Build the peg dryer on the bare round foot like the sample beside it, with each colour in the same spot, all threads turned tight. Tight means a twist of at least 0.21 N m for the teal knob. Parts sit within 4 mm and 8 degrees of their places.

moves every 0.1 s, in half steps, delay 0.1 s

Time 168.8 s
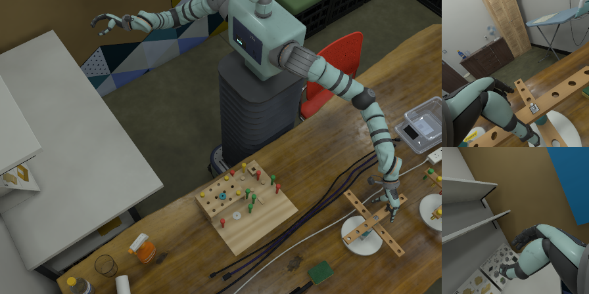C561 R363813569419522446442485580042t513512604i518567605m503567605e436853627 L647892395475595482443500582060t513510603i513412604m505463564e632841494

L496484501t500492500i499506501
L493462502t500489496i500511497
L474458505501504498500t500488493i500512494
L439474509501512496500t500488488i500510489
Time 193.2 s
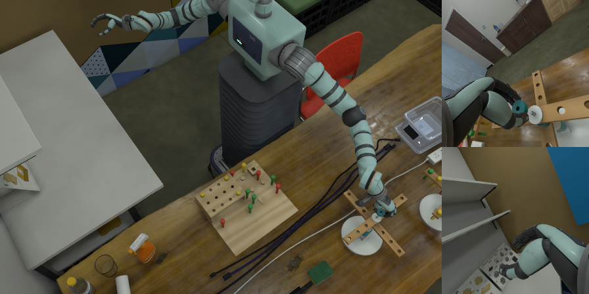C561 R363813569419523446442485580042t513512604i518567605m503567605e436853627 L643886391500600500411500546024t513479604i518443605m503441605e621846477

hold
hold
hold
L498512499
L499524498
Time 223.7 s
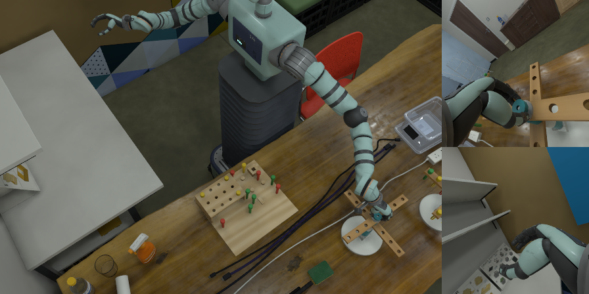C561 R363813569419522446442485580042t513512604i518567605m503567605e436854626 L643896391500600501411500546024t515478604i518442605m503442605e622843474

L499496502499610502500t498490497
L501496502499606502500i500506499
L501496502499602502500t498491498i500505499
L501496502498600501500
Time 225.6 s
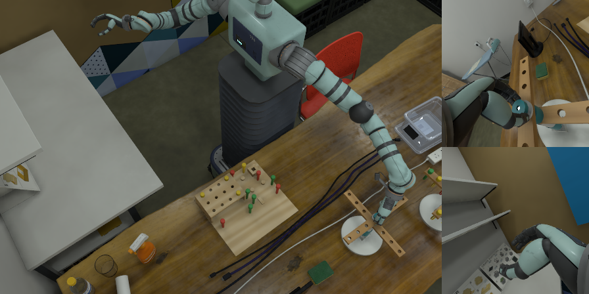C561 R363813569419523446442485580042t513512604i518567605m503567605e436854626 L643896391500600500541500591025t513479604i518441605m504442605e626838476

Lt499497500i500502500m500502500
L499494502500496500500t500501500i500499500m500499500
L499494502500492500500t500502500
L499494504500488500500t500502500i500498500m500498500
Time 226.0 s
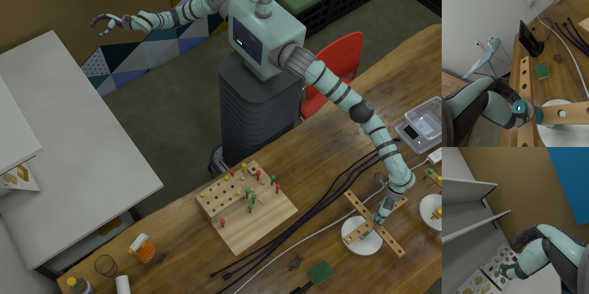C561 R363813569419523446442485580042t513512604i518567605m503567605e436854626 L643896391500600500539500592027t513480605i518441605m504441606e626838477

L501496502501462498500t500503500i500497500m500498500
L501498502501426498500t500504500i500495500m500496500
L497498503500408500500t500505500i500494500m500495500e529472538
L493496502498406501500i500497500e510496517
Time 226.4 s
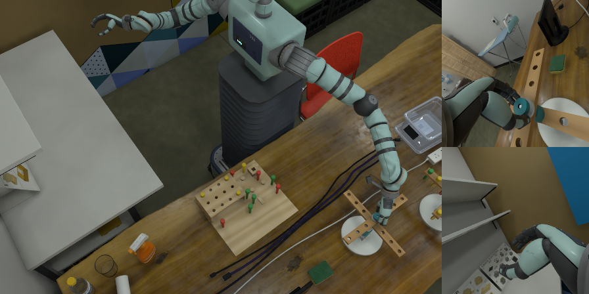C561 R363813569419522446442485580042t513512604i518567605m503567605e436854626 L643896391501600502501498600033t513483604i518437605m503438606e631835483

L496496499498402501500
L501496498498398499500
L501496498501396498500
L501496498501394498500
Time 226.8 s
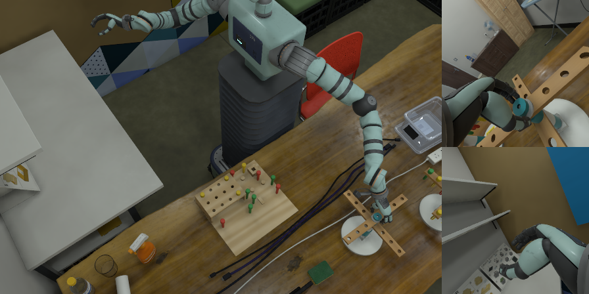C561 R363813569419522446442485580042t513512604i518567605m503567605e436853627 L643896391499600500433499574039t513486604i518435605m503435606e630837483

L502496499501392498500
L502496501501394498500
L499496502502398499500
L499496502502404501500
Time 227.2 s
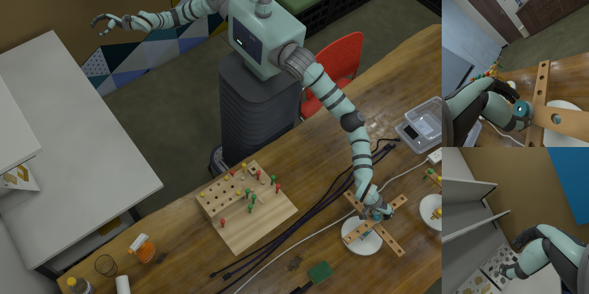C561 R363813569419523446442485580042t513512604i518567605m503567605e436853627 L643896391500600499400500504039t513486604i518435605m503435606e618843469

L497498503502416501500
L496496505502448499500
hold
hold
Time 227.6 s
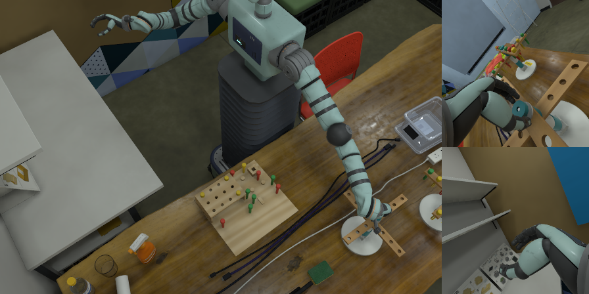C561 R363813569419523446442485580042t513512604i518567605m503567605e436853627 L643896390500600500410500456039t513486604i518435605m503435606e601838452

hold
hold
hold
L499498504
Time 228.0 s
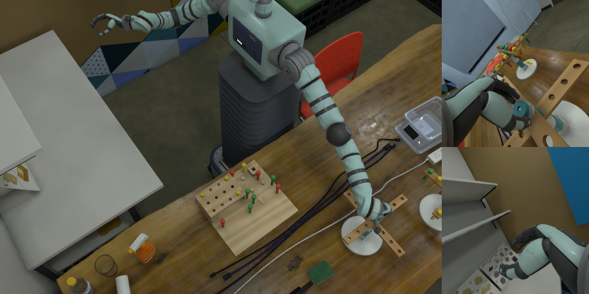C561 R363813569419523446442485580042t513512604i518567605m503567605e436853627 L643896391500600500410500456039t513486604i518435605m503435606e601838451

L499500504
hold
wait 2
Lt500494500i500505500m500506499
L499494502
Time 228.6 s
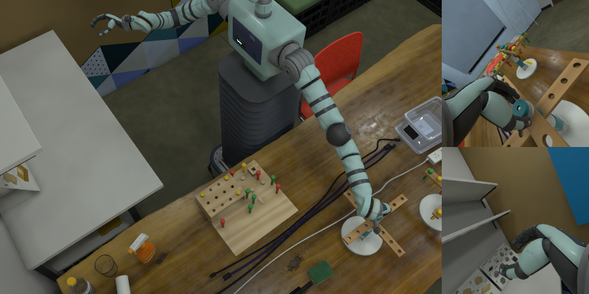C561 R363813569419523446442485580042t513512604i518567605m503567605e436853627 L643896391500600500410500456039t513486604i518435605m503435606e601838451

Lm500506500
Lt499495500i500505500m500505500
Lt500499500i500501500m500499500
Lt500495499i500503499m500500499
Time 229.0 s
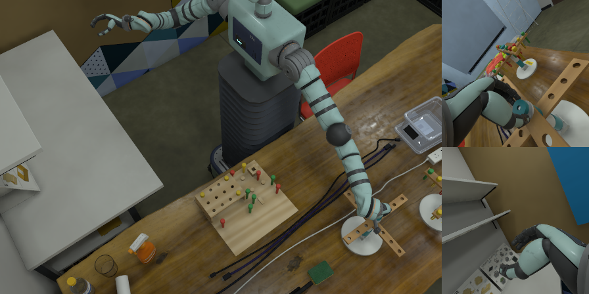C561 R363813569419523446442485580042t513512604i518567605m503567605e436853627 L643896391500600500410500456027t513481605i518441605m504442605e601838451

Lt501489498i500505499m500502499
Lt501487497i499507499
L499496502500518500500m500503499
L499496502500554500500t501488497i499510498m500506499
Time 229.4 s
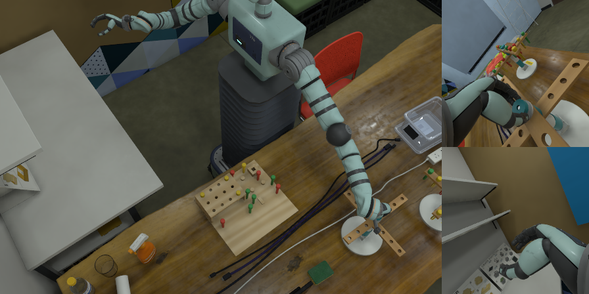C561 R363813569419523446442485580042t513512604i518567605m503567605e436853627 L643896391500600500409500458025t513478604i518441605m503441605e601838451

L501496504499580502500
L500496506499594502500t500488497
L500496506499604502500e585486587
L499496504499608502500t498488497i500508498m500504499
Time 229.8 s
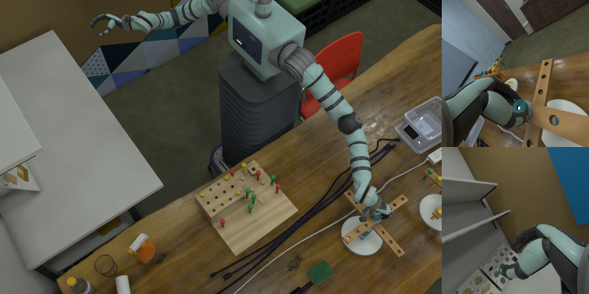C561 R363813569419523446442485580042t513512604i518567605m503567605e436854627 L643896391500600500402500518024t514479604i517442605m503443605e616844467

L499498504499608502500t498489497i500507498m500503499
L499498504499610502500t498490498
L499498504499608502500t498491498i500506499m501503499
L499498504499604502500
